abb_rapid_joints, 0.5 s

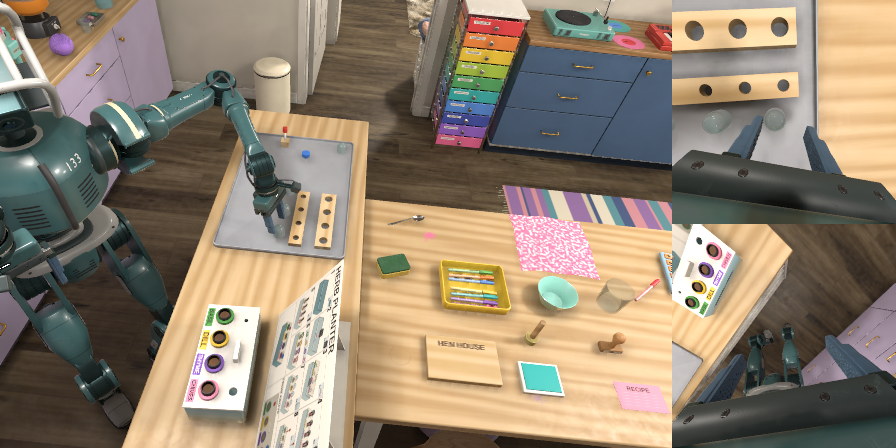R joints 140 39 -109 102 -50 97 -121, 383 -165 377, 0 0 -100, 0 -100 0, 110. L joints 80 98 -95 120 -104 68 46, 340 459 73, 18 7 -98, 36 -93 0, 57. Torso joints 411. Base. Camera 1055 -180 1084, -42 55 -72, 74 66 7
T_ROB_R: MoveAbsJ [140.3,39.2,-109.0,102.1,-50.1,96.8,-121.2], vmax, fine, tool0;
T_ROB_R: g_MoveTo 110.0;
T_ROB_L: MoveAbsJ [80.3,98.2,-95.2,120.1,-104.5,68.3,45.9], vmax, fine, tool0;
T_ROB_L: g_MoveTo 57.2;
Set_torso [411.4];
Set_base [0.0,0.0,0.0];

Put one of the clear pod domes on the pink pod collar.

T_ROB_R: MoveAbsJ [140.5,39.2,-109.3,102.1,-50.0,96.7,-121.3], vmax, fine, tool0;
T_ROB_L: MoveAbsJ [82.3,100.0,-97.9,119.5,-104.9,67.3,45.5], vmax, fine, tool0;
Set_base [-0.2,-0.1,0.0];
